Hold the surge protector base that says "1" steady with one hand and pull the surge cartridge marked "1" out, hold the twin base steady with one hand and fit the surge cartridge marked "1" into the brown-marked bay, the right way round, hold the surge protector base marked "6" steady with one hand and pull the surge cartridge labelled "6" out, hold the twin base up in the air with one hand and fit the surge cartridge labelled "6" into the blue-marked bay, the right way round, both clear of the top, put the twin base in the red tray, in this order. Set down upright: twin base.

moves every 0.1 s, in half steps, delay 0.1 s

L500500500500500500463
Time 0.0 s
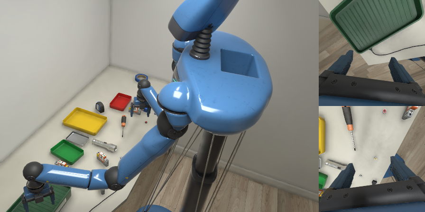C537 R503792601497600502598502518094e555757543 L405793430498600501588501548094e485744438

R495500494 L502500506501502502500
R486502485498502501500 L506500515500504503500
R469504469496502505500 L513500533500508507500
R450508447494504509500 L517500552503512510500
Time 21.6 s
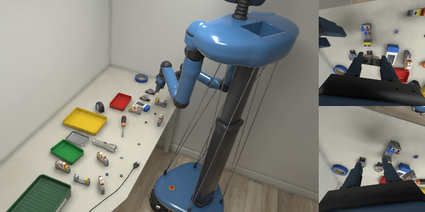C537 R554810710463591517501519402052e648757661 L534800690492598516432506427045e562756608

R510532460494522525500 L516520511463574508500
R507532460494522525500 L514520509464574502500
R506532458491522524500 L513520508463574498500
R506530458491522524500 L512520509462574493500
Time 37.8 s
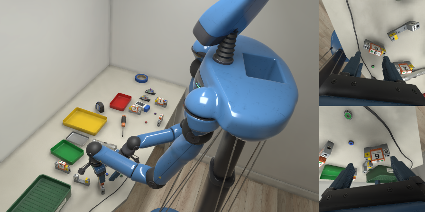C537 R468818501445581480534501406094e571758547 L461811492517598512451498587057e524751453

R490516477492498519500 L516512531506528475500
R496508485496498511500 L510508517506518485500
R500502493 L506504508504508492500
R500500497498500501500
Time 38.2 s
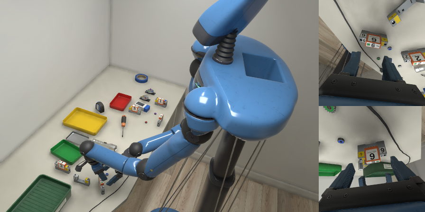C537 R466820498438575477535500406094e572758547 L463814496532594512465500594057e516747457

hold
hold
R500508500 L500508500
R499518498 L500518497
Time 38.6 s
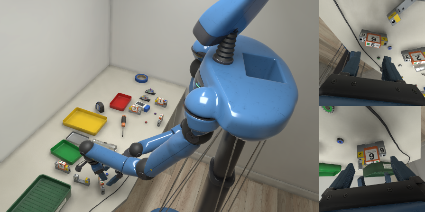C537 R466821497438575477535500406094e571758547 L463814497532594512465500594057e516747457

R495528496 L500526497
R489532496 L500530497500498503500
R485530494 L500528500
R482526493 L500524500
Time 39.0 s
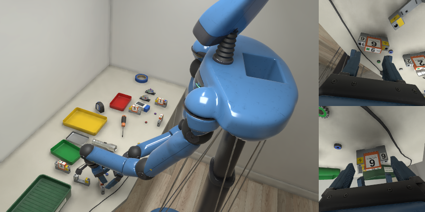C537 R464828496438575477535500406094e568758545 L463821496531594512464500593057e516747457

R480524493 L500522500
R480524493 L502520499
R485516494 L500514500
R492510496 L497510500
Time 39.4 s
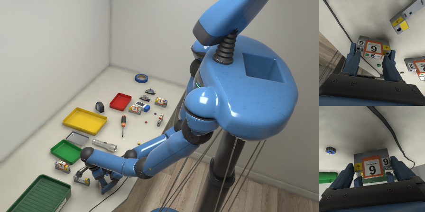C537 R459832495438574476535500406094e562757542 L463825496531594512464500593057e515746457

R496506498
hold
L503500500
R500498500500500503460 L503500500500500500460
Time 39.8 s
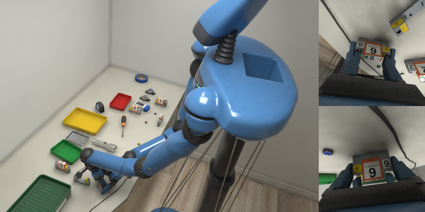C537 R459833495438575476535500406094e561757541 L463826496531594512464500593057e514746458

R500498500501500502460 L500500500500500500460
R500500500500500500460 L500498500500500500460
L500498500500500500460
L500500500500500500490
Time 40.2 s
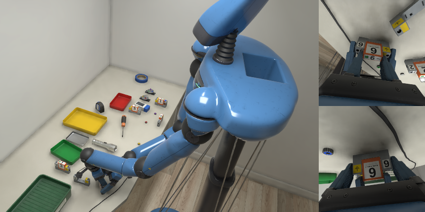C537 R459833495437574476535500406094e561757542 L463826496531594512464500593045e514746458

L500500500500500500490
L502498499500500500490
hold
R501500502500500500490
R501500502500500500490
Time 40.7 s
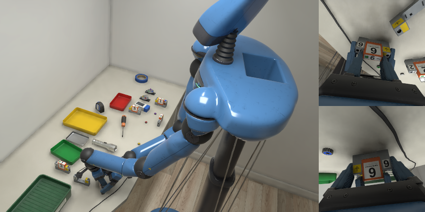C537 R459833495437574476535500406089e561757542 L463826496531594512464500593045e514746457

R500500500500500500490
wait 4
R501500502 L500498500
R501502502 L498496501
R504506502 L498492501
R504510502 L497488502
R507516502 L497484502
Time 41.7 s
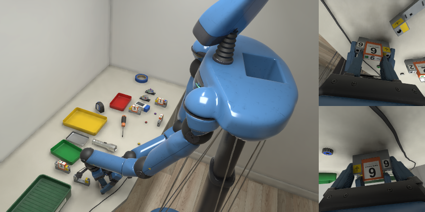C537 R459833495436573476535500406089e561757542 L463826496531594512464500593045e514746458

R508520504 L495482504
R509524506 L495478504
L494474505
L492474503
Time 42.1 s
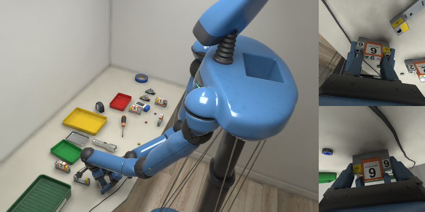C537 R459833495435572476535500406089e562757542 L463825496531594512464500593045e515746458

L492474503
R507522502 L494474502
R507520502 L497486502
R504514502 L500486500
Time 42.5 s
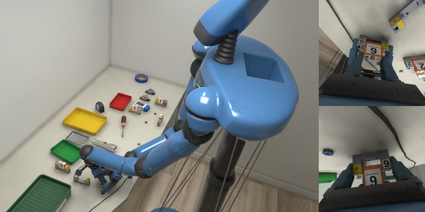C537 R459833495435572476535500406089e561757542 L463821496531594511464501593045e515746458

R503508500 L500480500
R502502499 L502472499
R502500499 L504466499
L506472498
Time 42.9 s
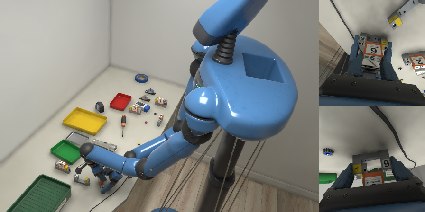C537 R459833495437574476535500406089e561757542 L463815496531594512464500593045e517748456

R500498500 L504480499
L500488500
hold
hold
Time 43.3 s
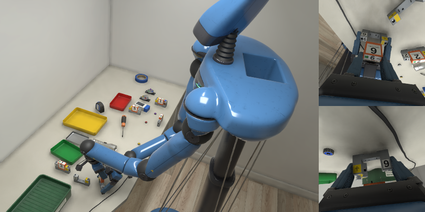C537 R459833495437574476535500406089e561757542 L463812496531594512464500593045e517748456

hold
hold
hold
R502498499
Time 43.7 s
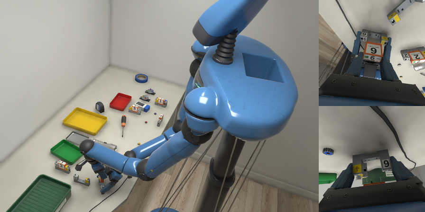C537 R459833495437574476535500406089e561757542 L463812496531594512464500593045e517748456

hold
hold
R500500500500500500510
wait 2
R502498499
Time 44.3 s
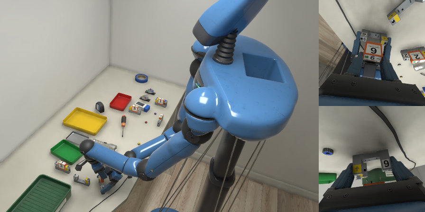C537 R459833495437574476535500406089e561757542 L463812496531594512464500593045e517748456

hold
hold
hold
R504496502
R511488504
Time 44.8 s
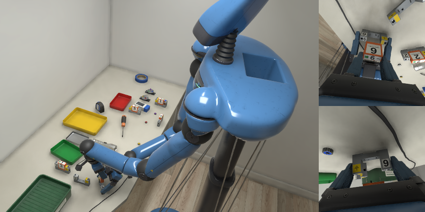C537 R459833495437574476535500406094e562757542 L463812496531594512464500593045e517748456

R518480507 L500498500
R523472510 L502496499
R527468512502498499500 L501494502
R532466519504496499500 L501494502500500503500
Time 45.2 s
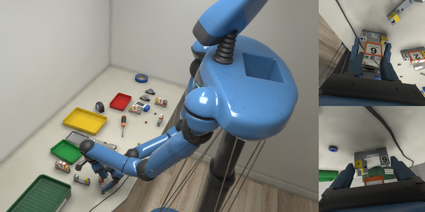C537 R463828496437574476535500406094e568758545 L463811496531594512464500593045e517748456

R535464536515486496500 L499492506501500512500
R538464557526476495500 L498492511501498522500
R542462579538464491500 L499490516503496530500
R546462598546452488500 L499488518503496538500
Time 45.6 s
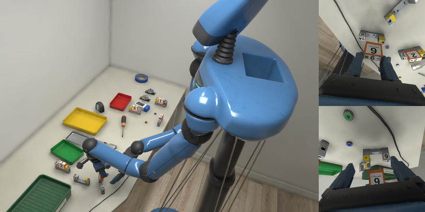C537 R472820506443580480548512413094e578757550 L463810498520597513464495593045e525751454

R548462607548446484500 L497486520504494542500
R548464607547444482500 L497484522504494542500
R545466599542444483500 L497484520505496539500
R539470588537450482500 L498486517505496536500
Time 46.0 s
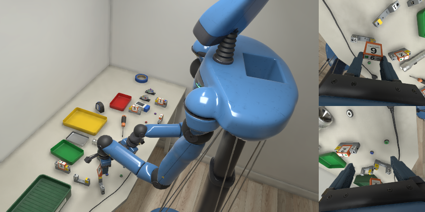C537 R482811529460591489581529448094e585756548 L462806503488598516464481591045e538755450

R528476567526464485500 L497488512505498526500
R517486542516476491500 L498492507502498516500
R507494522508488494500 L500496503500498507500
hold
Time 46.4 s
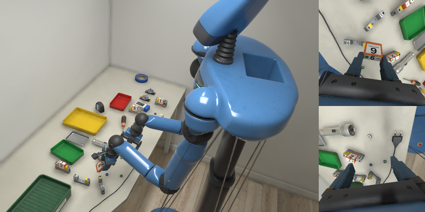C537 R488807542470595495593528475094e585756546 L462804505471594518466472590045e543757447

hold
hold
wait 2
B500499500
B500495499
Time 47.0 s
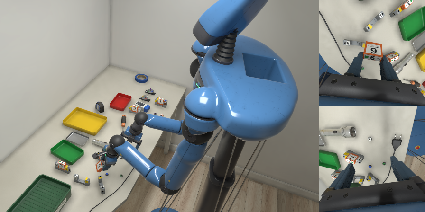C537 R488807542471596496593527476094e585756547 L462804505470594518466472590045e543757447

B500490498
B500484497
B500478495
B500473494
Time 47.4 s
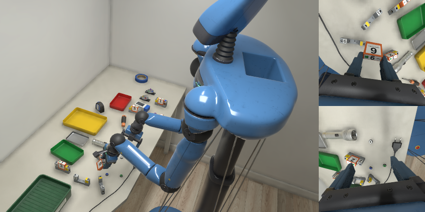C537 R489807548471596496593527475094e586756553 L462804511471594519467472590045e544757455

B500469493
B501464493
B501460492
B500456491
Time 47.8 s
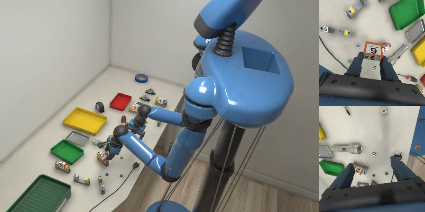C537 R492807565471596497592527473094e590756569 L465804528471594519469472591045e545757471

B500452490
B500449489
B500447488
B500445488
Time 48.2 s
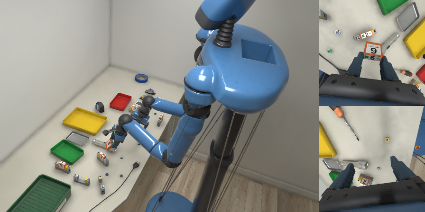C537 R498807589471596498591527470094e596756591 L470804554472594520472472592045e548757495

B500444488
B500443488
B500442488
B501442487
